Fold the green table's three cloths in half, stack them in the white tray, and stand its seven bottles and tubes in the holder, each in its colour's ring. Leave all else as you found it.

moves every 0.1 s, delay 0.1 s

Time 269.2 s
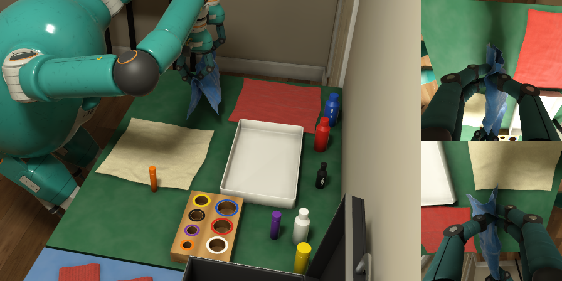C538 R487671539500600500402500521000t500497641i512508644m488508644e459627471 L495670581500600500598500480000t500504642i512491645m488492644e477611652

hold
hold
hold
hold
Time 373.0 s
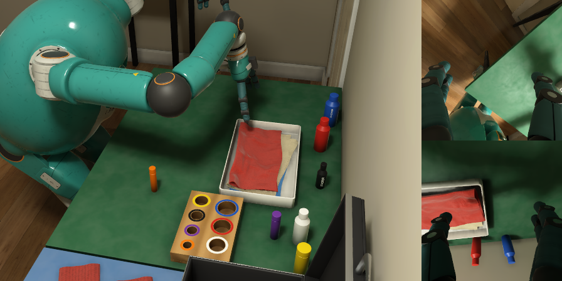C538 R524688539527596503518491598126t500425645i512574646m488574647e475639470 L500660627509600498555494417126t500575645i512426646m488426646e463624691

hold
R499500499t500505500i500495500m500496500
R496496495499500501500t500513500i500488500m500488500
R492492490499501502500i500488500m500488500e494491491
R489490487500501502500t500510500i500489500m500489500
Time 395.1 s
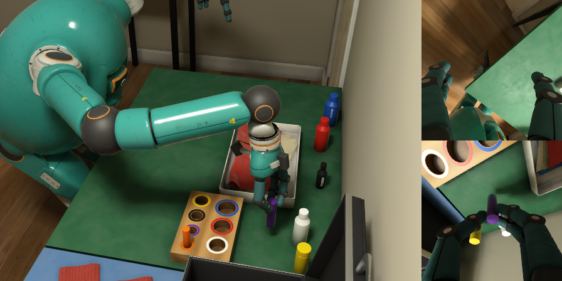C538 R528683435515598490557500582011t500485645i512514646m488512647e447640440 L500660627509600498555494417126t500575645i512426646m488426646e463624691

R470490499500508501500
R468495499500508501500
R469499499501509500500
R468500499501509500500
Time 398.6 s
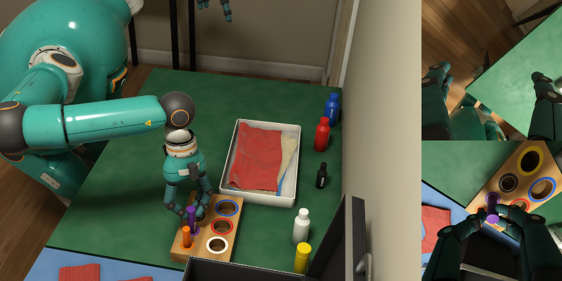C538 R487688433509598485584501555011t500485645i512514646m488512647e407631430 L500660627509600498555494417126t500575645i512426646m488426646e463624691

R500507500
R500507500
R500506500
R500505500
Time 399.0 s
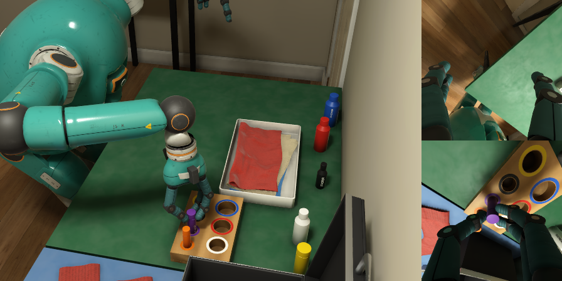C538 R487691433509598485584500555011t500485645i512514646m488512647e407631430 L500660627509600498555494417126t500575645i512426646m488426646e463624691

R500503500
R500502500
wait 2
Rt500503499i500498499m500497499
Rt500501500i500500501m500500501
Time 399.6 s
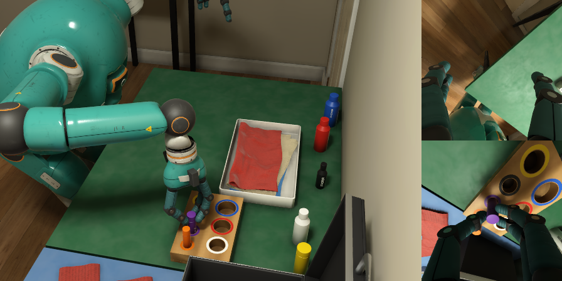C538 R487692433509598485584500555012t500485645i512514646m488512647e407631430 L500660627509600498555494417126t500575645i512426646m488426646e463624691

Rt500498500i500502500m500502500
Rt500497500i500503500m500503500
Rt500496500i500504500m500504500
R500501500t500493500i500508500m500510500
Ri500506500m500508500
hold
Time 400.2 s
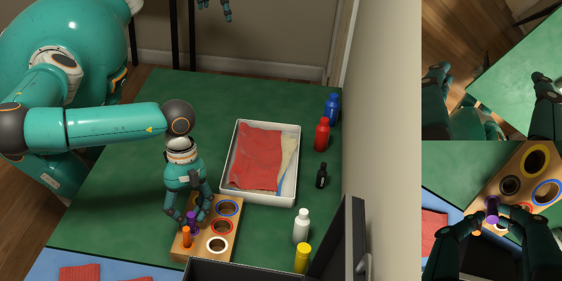C538 R487693433509598485584500555020t500480645i512518646m488517647e407631430 L500660627509600498555494417126t500575645i512426646m488426646e463624691

Ri500502500
hold
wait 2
R500494500
R500489500
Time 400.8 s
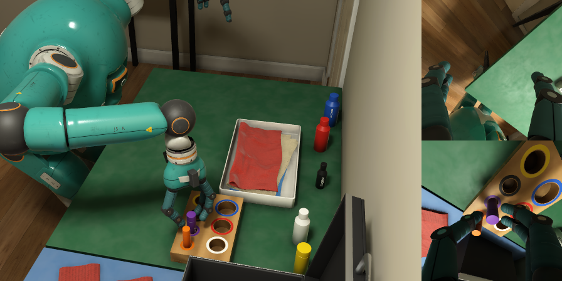C538 R487693433509598485584500555030t500476645i512523646m488523647e407631430 L500660627509600498555494417126t500575645i512426646m488426646e463624691

R500485500
R500484500
R500485500
R500487500
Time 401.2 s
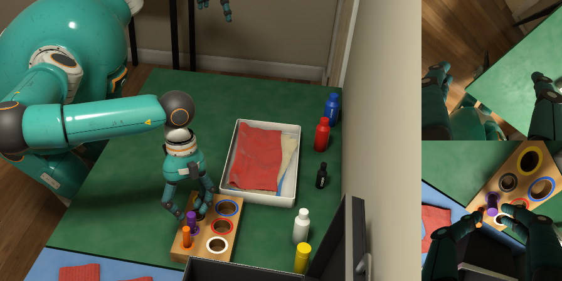C538 R487687433509598485584500555030t500476645i512523646m488523647e407631430 L500660627509600498555494417126t500575645i512426646m488426646e463624691

R500492500
hold
hold
R509498504500498499500t500497500i500503500m500503500
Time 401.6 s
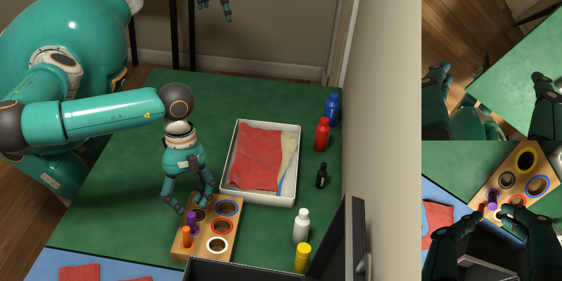C538 R487683433509598485584500555030t500476645i512523646m488523647e407630430 L500660627509600498555494417126t500575645i512426646m488426646e463624691

R518496509500495499500
R524495513499494500500
R526495514499494500500t500499500e527505502
R528494515499493499500
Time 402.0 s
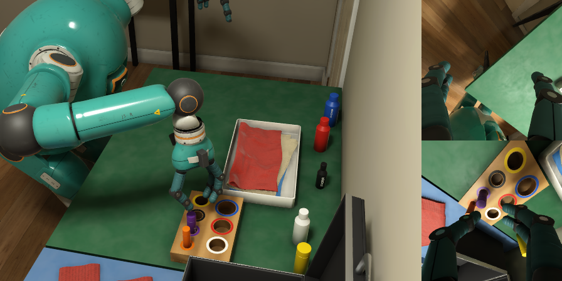C538 R493682436511598485580500559035t500473645i512525646m488525647e413633430 L500660627509600498555494417126t500575645i512426646m488426646e463624691

R529494515499492499500
R531495516500492499500
R533496517500492499500
R534496518499491499500
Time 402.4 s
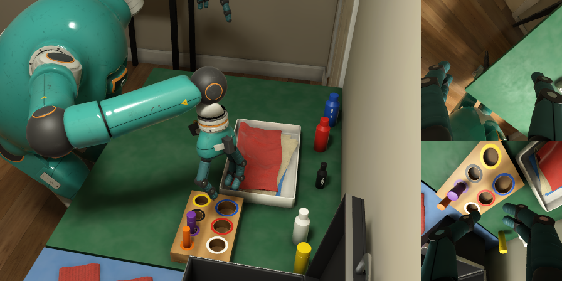C538 R506680443513598486573500568035t500473645i512525646m488526647e426635432 L500660627509600498555494417126t500575645i512426646m488426646e463624691

R535497519499491499500
R535497519499491499500
R536498519499491499500
R536500519500491499500
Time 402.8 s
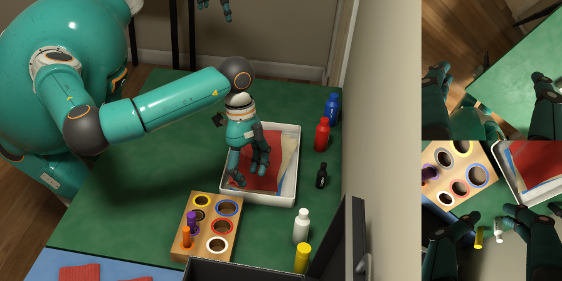C538 R520678451516598487564500577035t500473645i512525646m488526647e441638437 L500660627509600498555494417126t500575645i512426646m488426646e463624691

R536501519500491499500
R536501519499490498500
R536502519499491498500
R535503518499491499500
